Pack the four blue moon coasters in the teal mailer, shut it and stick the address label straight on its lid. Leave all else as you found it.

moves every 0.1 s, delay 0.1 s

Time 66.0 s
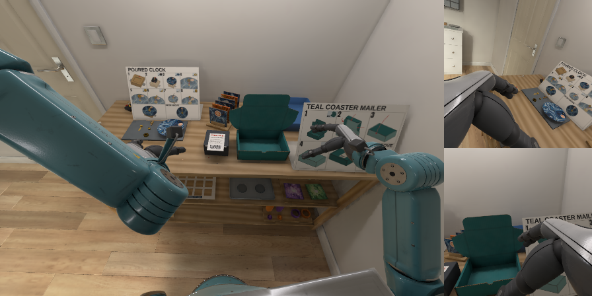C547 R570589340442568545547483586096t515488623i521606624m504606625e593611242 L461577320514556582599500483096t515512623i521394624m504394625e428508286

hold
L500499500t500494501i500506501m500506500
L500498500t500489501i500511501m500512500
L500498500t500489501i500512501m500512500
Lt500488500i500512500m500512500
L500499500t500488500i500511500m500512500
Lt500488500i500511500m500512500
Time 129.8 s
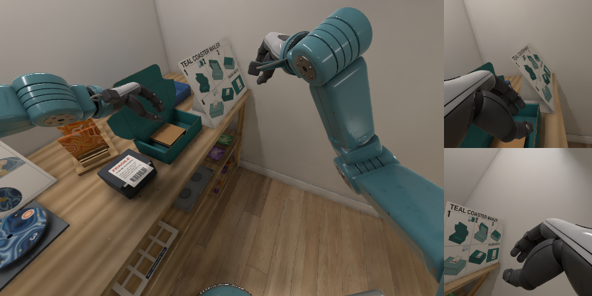C547 R526546358484584552501447585024t515527624i521566625m504566625e580574301 L456569346553581527513523404024t515473624i521434625m504434625e381534260

B508457553
L501500500500501500500 B509452559
B510448565
B511445570
R500500500 B512441575
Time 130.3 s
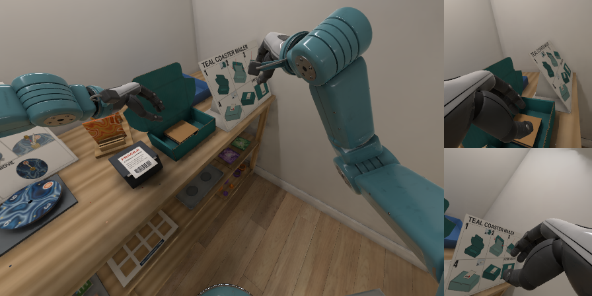C547 R526546358484584552502447585024t515527624i521566625m504566625e579574300 L456569346553581527513524404024t515473624i521434625m504434625e380534261

B513439578
B514437580
B514435581
B514434582
B514435582
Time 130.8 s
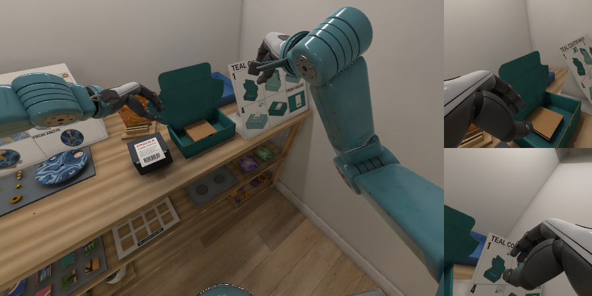C547 R526546358484584552501447585024t515527624i521566625m504566625e579574300 L456569346553581527513524404024t515473624i521434625m504434625e380534261

B514436582
B514437580
B513439577
B512442574
B511445570
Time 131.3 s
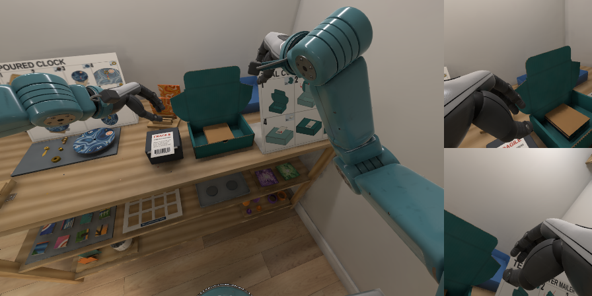C547 R526546358484584552502447585024t515527624i521566625m504566625e579574300 L456569346553581527513524404024t515473624i521434625m504434625e380534261

B510449564
B509453559
B508458553
B507463546
B506469539
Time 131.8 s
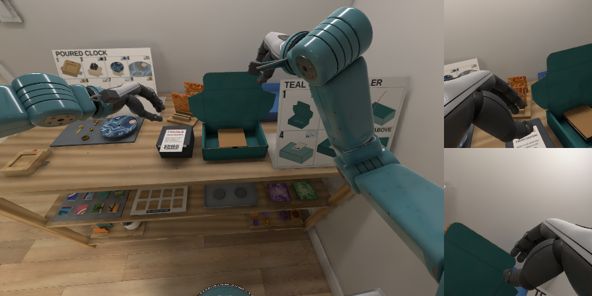C547 R526546358484584552502447585024t515527624i521566625m504566625e579574301 L456569346553581527513524404024t515473624i521434625m504434625e380534260

B504475531
B503481523
B502488515
B501495507
hold
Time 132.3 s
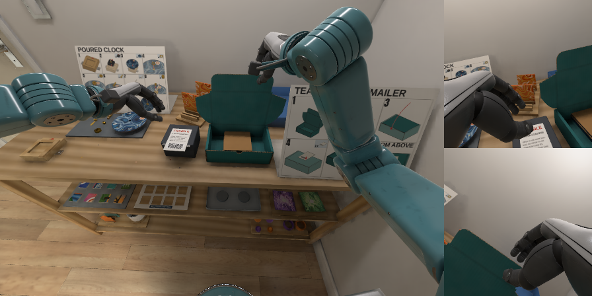C548 R526546358484584552502447585024t515527624i521566625m504566625e580574303 L456569346553581527513523404024t515473624i521434625m504434625e381534258

hold
hold
hold
R496502512 L502505510
R491503524 L505511520
R487505536500501500500 L508517531
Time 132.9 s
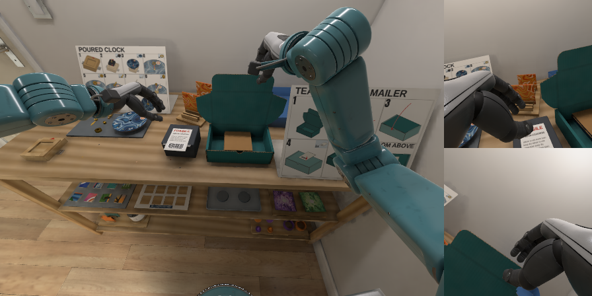C547 R525546360484584552501447585024t515527624i521566625m504566625e579574303 L456569348553581527513524404024t515473624i521434625m504434625e382534259

R486505542 L510519537
R487504538 L513518539
R490504530 L515515539e530503529
R494502517 L518511540
L519508539501500500500
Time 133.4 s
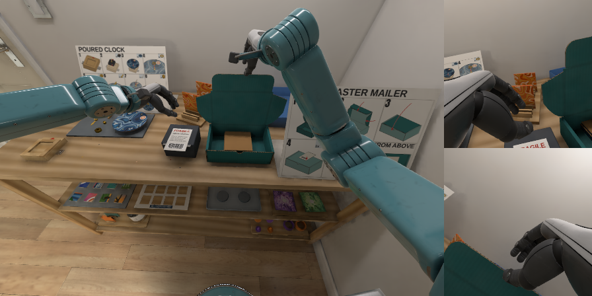C547 R519548378485584552502448585024t515527624i521566625m504566625e572571306 L462578366553581526512523403024t515473624i521434625m504434625e394538273

R500499501 L518507534
L514505526500500500500
L507503515
L502501506
hold
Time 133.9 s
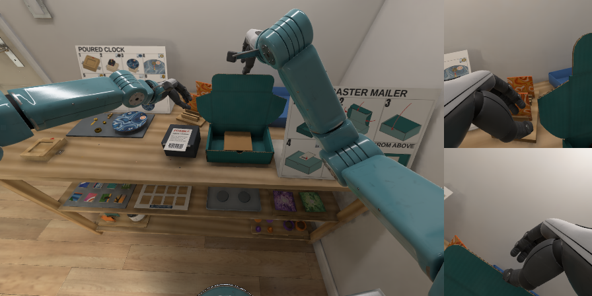C548 R518548380485584552502447585024t515527624i521566625m504566625e571571306 L469582381553581525512522403024t515473624i521434625m504434625e409539284

hold
hold
hold
L500499500
L499499500
hold
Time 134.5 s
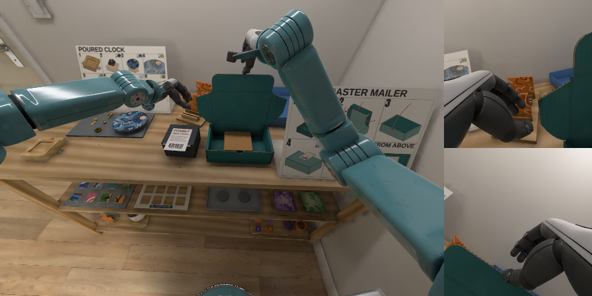C547 R518548380484584552502447585024t515527624i521566625m504566625e572571306 L469582382553581526512523403024t515473624i521434625m504434625e409539284

hold
hold
R500508499
R500516498500499500500t500503500i500497500m500497500
R500520499500498500500t500504499i500497499m500499499
R500518500t501509498i500494498m500497499
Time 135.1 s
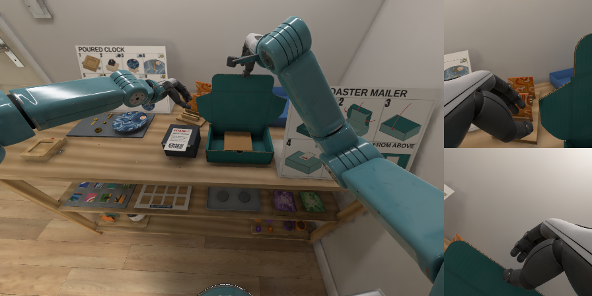C547 R518552379484584552501447585021t515529624i521565625m504565625e573574304 L469581382553581526512523403024t515473624i521434625m504434625e409539284

R500515500t500504500i500496500m500496500
R500510500i500498501m500497501
R500505500t499500501i500499501m500496501
Rt500503500i500496500m500495500
R500501500t500504500i500495500m500495500
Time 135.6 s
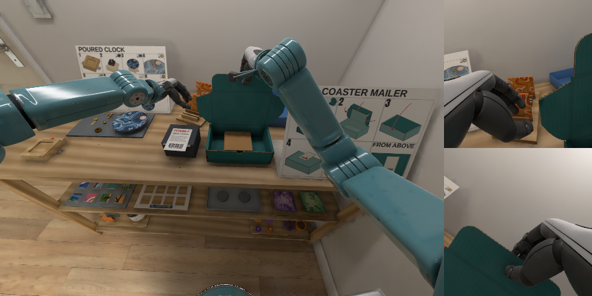C547 R518558379484584552501447585012t515534624i521560625m504560626e574577303 L469581382553581526512523403024t515473624i521434625m504434625e409539284

Rt500504500i500495500m500495500
Rt500503500i500495500m500495500
Rt500504500i500497500m500495500
Rt500504499i500496499m500499499
Rt501512496i499492497m500498498
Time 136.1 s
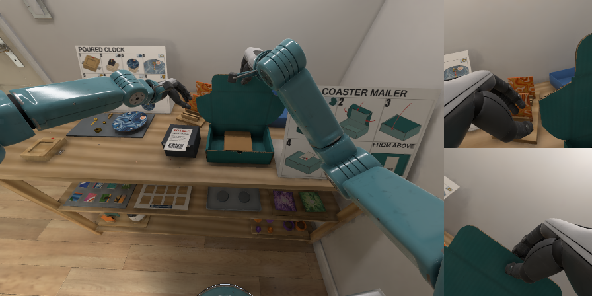C547 R518558379484584552501447585002t516537625i521556626m504553626e574577303 L469581382553581526512523403024t515473624i521434625m504434625e409539284

Rt502519492i499487494m500495497
R500501500503500500500t502519492i499487494m500495497
R500501498508500500500t502519492i499486494m501493497e508508494
R500502496512500500500
R500503496514500500500
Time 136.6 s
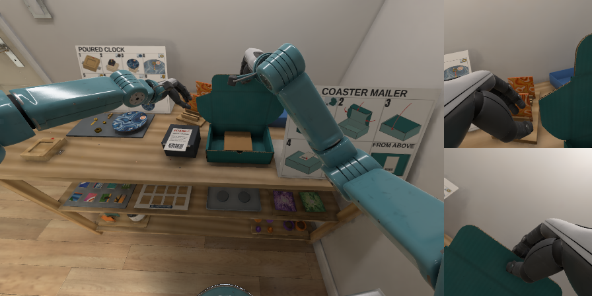C547 R518558379483580558501441581000t516540624i521554625m504553625e576580300 L469581382553581526512523403024t515473624i521434625m504434625e409539284

R500505497514500500500m500494497
R500508498513500499500
R500510500513500499500
R500513501513500499500
R500517503513500500500
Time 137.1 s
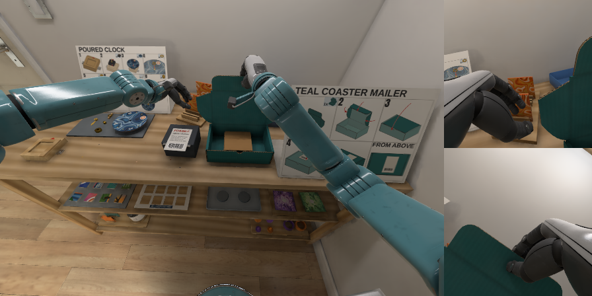C547 R518559378483563576501423564000t516541623i521556626m505554625e580588294 L469581382553581526512523403024t515473624i521434625m504434625e409539284

R500521505514500500500t501516494e504518482
R500524508514501499500
R500526510513501499500t500513495i498482493m500491496
R500526509512500499500t500506498i499491497m500494498
R499525506509500499500t500499500i501500500m500499500
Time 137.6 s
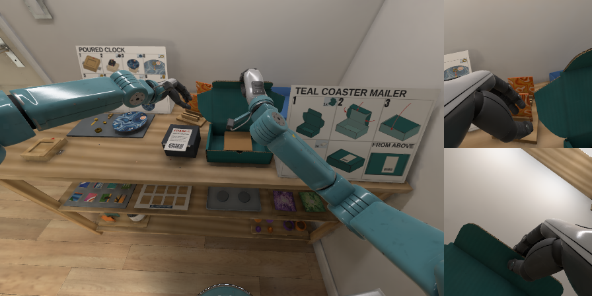C547 R518565380484544588501410544000t516544622i521556626m504556626e580595287 L469582382553581526512523403024t515473624i521434625m504434625e409539284

R499523505507500499500t501499500i501501500m501500500
R498522506506500500500t501499499i501502500m500500499
R499522506505500500500t501501500i500499500m500497499
R499520506503500500500t500499500i500499500m500497499
R499519505502500500500t500495500i500504499m501502498
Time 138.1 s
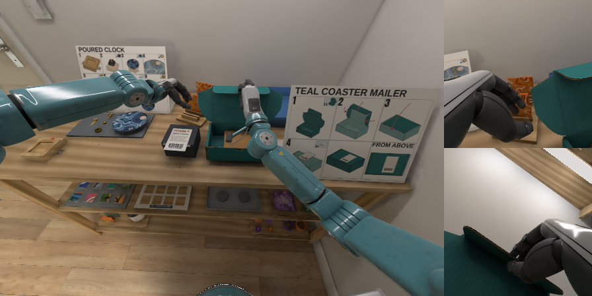C547 R518574383484529594500405530004t516541623i522559627m504560627e576602280 L469581382553581526512523403024t515473624i521434625m504434625e409539284

R499519505501500500500t500488500i500508498m501507498
R499519505501500500500t500492501i500503498m500499497
R499517506t499490501i499505498m500501497
R499516505t499493501i499503498m500497496
R500516505t499492501i499507499m500499496
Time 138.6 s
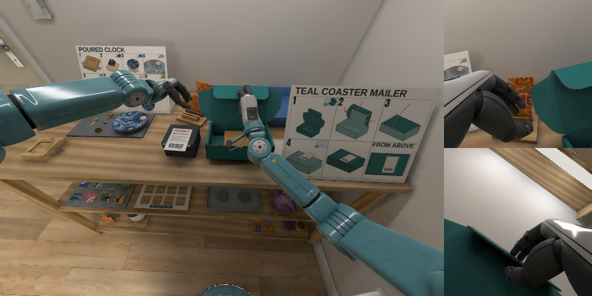C547 R517581385484526595500404526026t516529624i521568625m504572626e574603280 L469581382553581526512523403024t515473624i521434625m504434625e409539284

R501509500496500500500i499506500
R501495489493500501500t500496500i500503501e504504493
R500485480491500501500t500497500e508504491
R500483478490501500500i501499501
R500483477488501500500m500496500
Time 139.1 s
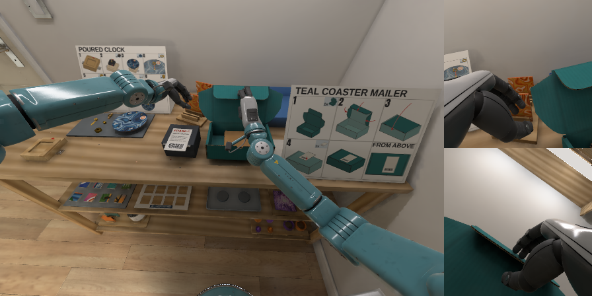C547 R517580380484534592501406535036t515522624i521574625m504573623e576604277 L469581382553581526512523403024t515473624i521434625m504434625e409539284

R500481474486500501500
R499479473485500501500i500499500m500498501
R499480474485500500500e506490512
R499485480489499500500m499500501
R499492489494499500500m500501501
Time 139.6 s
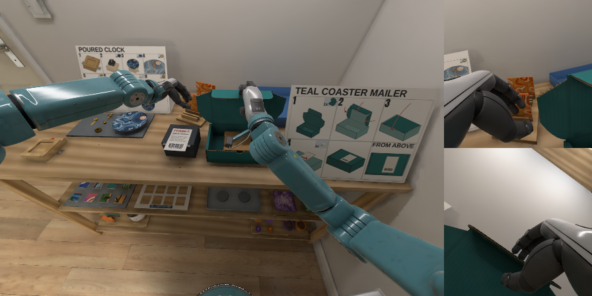C547 R518570366484556582501417556035t515521625i521572625m504570624e580601281 L469582382553581526512523403024t515473624i521434625m504434625e409539284

R499498497498500500500m500502501
hold
hold
hold
R503493504496498499500
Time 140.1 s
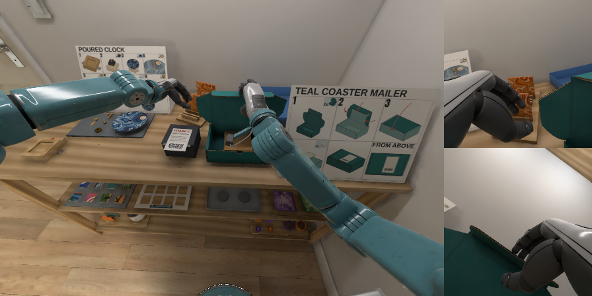C547 R517570364484558580501419559036t515521625i521572625m504572625e580600281 L469582382553581526512523403024t515473624i521434625m504434625e409539284

R506486507492496497500
R509479510488493495500
R511476511486492494500
R511473512484491493500
R511474513484491493500 L500500500
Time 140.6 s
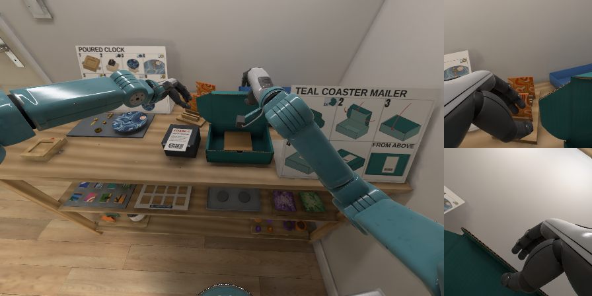C547 R521561368482573566488432572036t515521625i521572625m504572625e584586294 L469582382553581526512523403024t515473624i521434625m504434625e409539284

R512476514484491493500
R513481514484491494500t500499500i500501500m500501500
R515487516484491494500
R516493518484491494500t500498500i500502500m500503500
R518500519484491494500t501497500i500503500
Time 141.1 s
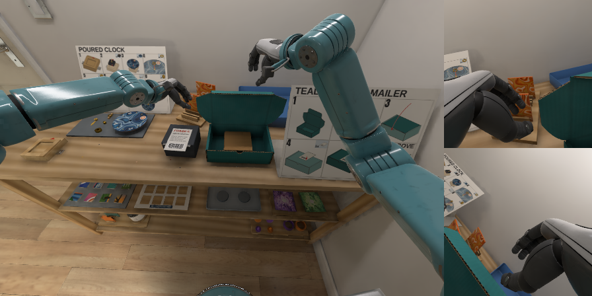C547 R527552374484589542470455584038t515521625i521573625m504573625e585570303 L469582382553581526512523403024t515473624i521434625m504434625e409539284

R520507521484491493500i500502500
R522514523484491493500t500496500i500503500m500503500
R523517524485491494500t500498500m500502500
R523518523485491494500t500496500i500504500m500504500
R522518522486492494500t500499500i500501500m500501500
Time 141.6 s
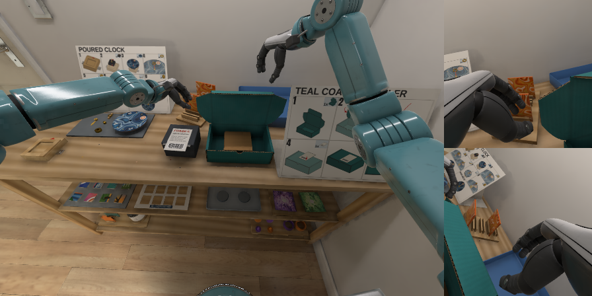C547 R539558386491599509450488585046t515516625i521577625m504577625e581552310 L469582382553581526512523403024t515473624i521434625m504434625e409539284

R518515519488494494500t500496500i500504500m500504500
R515512515491495495500
R510509510494497496500
hold
R502502502500500499500
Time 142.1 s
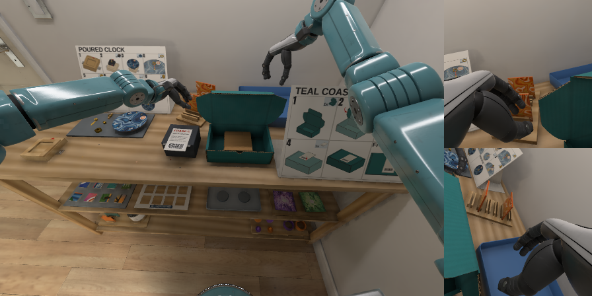C547 R547564393500600491441507580054t515513625i521581625m504581625e570535312 L469582382553581526512523403024t515473624i521434625m504434625e409539284

hold
hold
R500505499501499499500 L509500500
R499510498502497499500 L518500499500499500500t500497500i500502500m500503500
R498515497502496498500 L522500499i500501500m500501500
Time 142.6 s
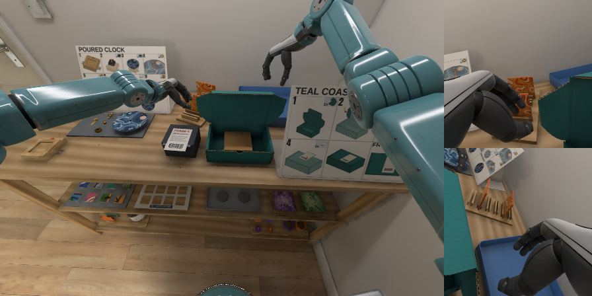C547 R547566393501600492440507580054t515512625i521581625m504581625e572539312 L471582382553581526512523403024t515473624i521434625m504434625e411539285

R498517496503495498500 L520500499t500493498i500504499m500502499
R497518495503495498500 L515500499t500497500i500504500m500504500e509498504
R498517495502496498500 L510500500t500497500m500505500
R499513496501498499500 L506499500t500499501i500503501
R499510497501499500500 Lt500497500i500504500m500505500
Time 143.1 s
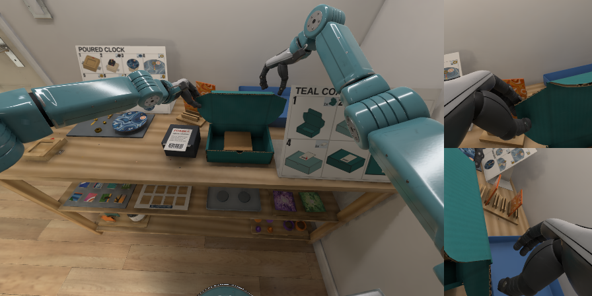C547 R546573391505600497435506575054t515512625i521581625m504581625e575548311 L479581381553581526513523403014t515467624i521438625m504438625e414539286

R499508497 Lt500497500i500505500m500505500
R500507498 Lt500496500i500506500m500505500
Li500505500m500505500
Lt500497500i500506500m500505500
Lt500496500
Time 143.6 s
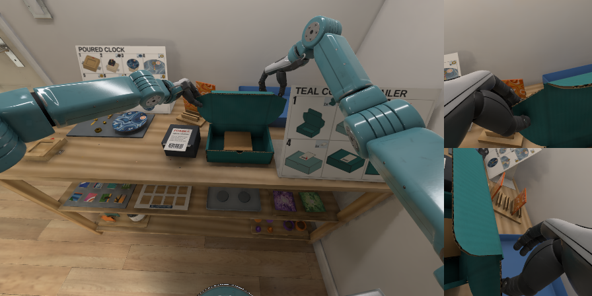C547 R546577390505600498434505575054t515512625i521581625m504581625e577553310 L480581381553581526513523404002t515463624i521446626m504446625e415539287

Lt500499499i500502499m500501499
Lt500495498i499503498m500501499
R500500498 L501501498497497500500t501491497i499505497m500502498
R500500494501500500500 L501500495494491500500t501490497i499506498
R501500491502500500500 L501500492492486499500m500503498
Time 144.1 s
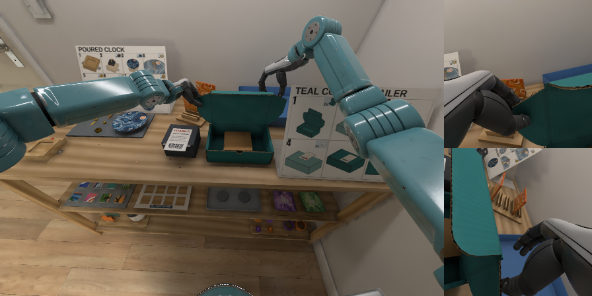C547 R546577390505600498434505575054t515512625i521581625m504581625e578553310 L480582381553581526514521403000t515462624i521447625m504447625e415539287

R501500492502500500500 L502499491492484499500m501504498
R500500493502500500500 L502499492492483498500
R499499493502500500500 L503500492492484497500i500505498
R499499492502500500500 L505499491492484497500
R498499493502500500500 L506499491493483497500e513493504
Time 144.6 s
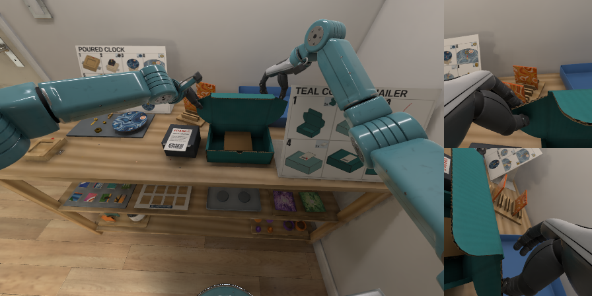C548 R546577385505600502434502575054t515512625i521581625m504581625e583559307 L480582377548583528544505410000t514462624i521449625m505445626e418537288

R498500493502500500500 L507499491494482496500i500503498m500507497e514493504
R498500493502500500500 L506500492494482495500e514495504
R497500493502500500500t502500500e508505496 L507500492494483494500
R496500494503500500500 L508500493495483494500t505490497i500501500
R496500495 L508500493495482494500
